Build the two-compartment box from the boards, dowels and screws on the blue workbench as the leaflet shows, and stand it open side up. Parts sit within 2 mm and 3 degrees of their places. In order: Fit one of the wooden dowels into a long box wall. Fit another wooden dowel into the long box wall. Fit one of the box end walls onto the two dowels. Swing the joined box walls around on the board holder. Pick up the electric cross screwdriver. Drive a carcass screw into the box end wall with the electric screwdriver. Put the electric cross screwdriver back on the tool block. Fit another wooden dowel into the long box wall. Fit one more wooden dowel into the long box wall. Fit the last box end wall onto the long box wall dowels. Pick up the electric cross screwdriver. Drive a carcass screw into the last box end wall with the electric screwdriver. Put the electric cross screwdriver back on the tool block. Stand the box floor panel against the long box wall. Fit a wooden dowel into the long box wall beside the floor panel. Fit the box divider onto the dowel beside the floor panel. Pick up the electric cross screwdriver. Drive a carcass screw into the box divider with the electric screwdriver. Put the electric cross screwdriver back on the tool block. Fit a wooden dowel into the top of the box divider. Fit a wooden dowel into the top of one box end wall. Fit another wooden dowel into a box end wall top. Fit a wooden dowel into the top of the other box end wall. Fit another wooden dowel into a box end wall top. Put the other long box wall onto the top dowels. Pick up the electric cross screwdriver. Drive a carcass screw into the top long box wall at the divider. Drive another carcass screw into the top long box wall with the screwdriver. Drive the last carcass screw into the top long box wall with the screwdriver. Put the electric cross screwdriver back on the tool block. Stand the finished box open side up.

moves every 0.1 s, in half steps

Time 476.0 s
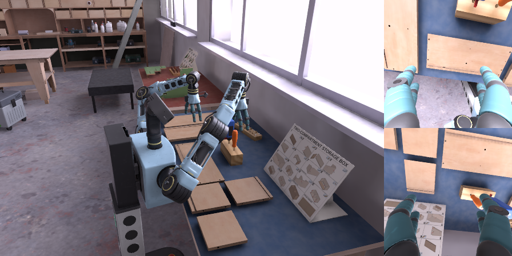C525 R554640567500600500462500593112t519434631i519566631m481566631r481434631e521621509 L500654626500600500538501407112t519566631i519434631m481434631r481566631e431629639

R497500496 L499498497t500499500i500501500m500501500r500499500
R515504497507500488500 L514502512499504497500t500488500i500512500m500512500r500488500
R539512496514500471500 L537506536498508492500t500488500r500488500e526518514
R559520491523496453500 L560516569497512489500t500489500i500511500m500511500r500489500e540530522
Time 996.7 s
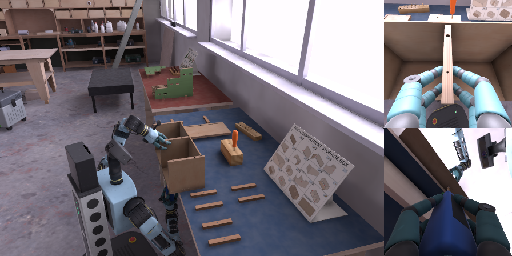C525 R465753584500400500440500420015t519485628i519516629m481518630r481483630e475795509 L464678582572567521528500404007t520511629i519488630m481488630r481511630e394679630

R497478501
hold
hold
hold
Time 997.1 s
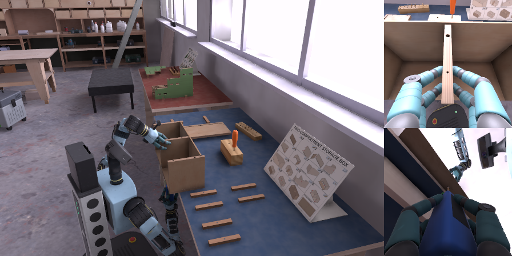C525 R465753584500400500440500420015t519485628i519516629m481518630r481483630e475795509 L464679582572567521528500404007t520511629i519488630m481488630r481511630e394679630

hold
hold
R498478504
hold
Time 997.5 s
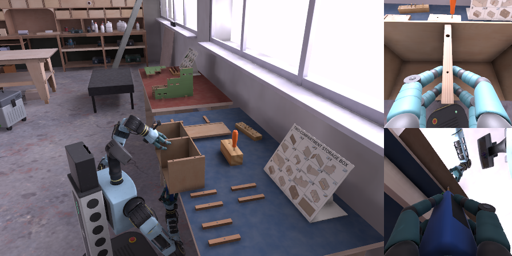C525 R465753584500400500439500421015t519485628i519516629m481518630r481483630e475795509 L464679582572567521528500404007t520511629i519488630m481488630r481511630e394679630

hold
R497478501
hold
hold
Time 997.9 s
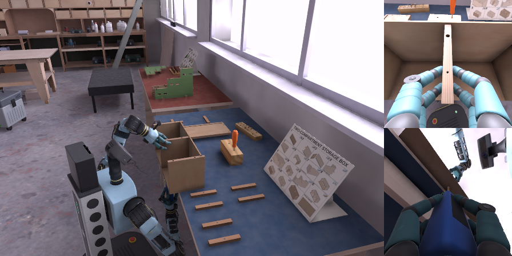C525 R465753584500400500439500421015t519485628i519516629m481518630r481483630e475795509 L464679582572567521528500404007t520511629i519488630m481488630r481511630e394679630

hold
R499486502498496499500 L499510502
R499494502498498499500 L499504502
R499502502 L499498502
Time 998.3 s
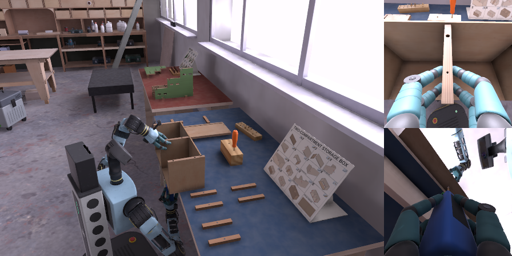C525 R465753584500400500439500421015t519485628i519516629m481518630r481483630e475795509 L464678582571567521528500404007t519511629i519488630m481488630r481511630e394679630

R498512504498500499500 L499492502
R498532504 L499492502
R499552502 L499492502
R497568501499500502500
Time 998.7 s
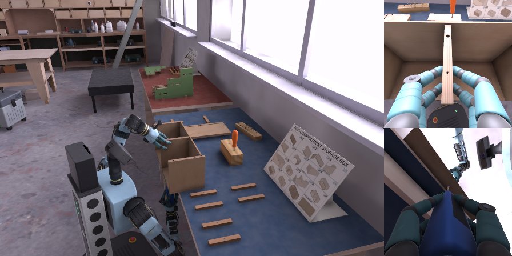C525 R466758584500400500439500421015t519485628i519516629m481518630r481483630e474796510 L464678583571568521528501404007t519511629i519487630m481488630r481511630e394679630

R498574499
R497566501
R498552499
R498530499
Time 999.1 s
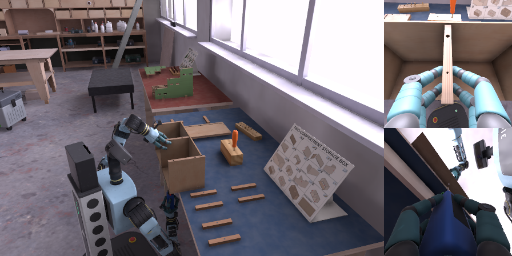C525 R466769584500400500439499421015t519485628i519516629m481518630r481483630e470799512 L464678583571568521528501404007t519511629i519487630m481488630r481511630e394679629

hold
hold
R497498501
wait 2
L507494508
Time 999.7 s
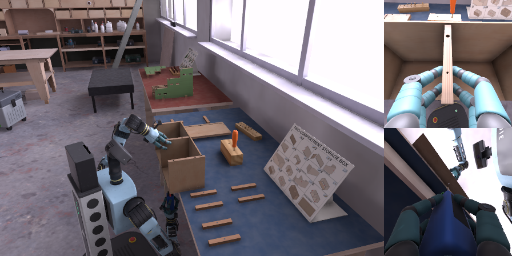C525 R465770584501400500439499421015t519485628i519516629m481518630r481483630e469799512 L464678583571568521528501404007t519511629i519487630m481488630r481511630e394679629

L518494517499502497500
L528494524
L531496526499504497500
L533496527
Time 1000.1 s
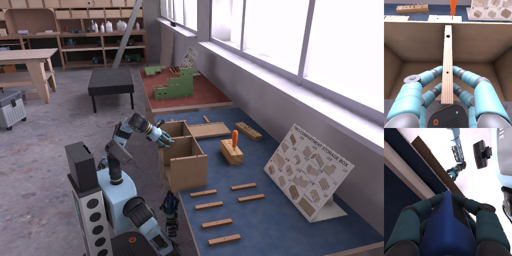C525 R465770584501400500439499421015t519485628i519516629m481518630r481483630e469799512 L469678586571568519526500403007t519511629i519488630m481487630r481511630e396680631

L531496526501502498500
L531496526501502498500
L531496526
L525496521
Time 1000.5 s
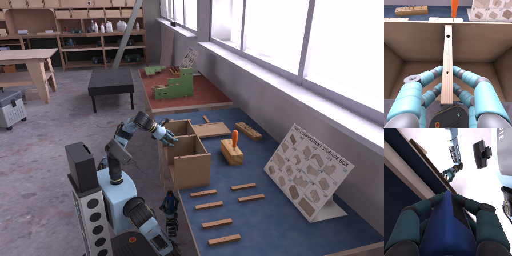C525 R465770584501400500439499421015t519485628i519516629m481518630r481483630e469799512 L474678590571568519525501403007t519511629i519488630m481487630r481511630e397682632

L517496514
L509496509499500497500
hold
hold
